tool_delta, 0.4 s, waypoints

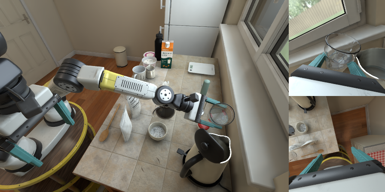R -256 329 185, 0 100 0, -30 0 -95, 110. L 291 482 357, 92 37 -13, -34 57 -75, 79. Camera 733, -3 70 72, 100 5 0

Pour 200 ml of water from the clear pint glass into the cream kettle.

R500501500500500500500 L507501497509500519476
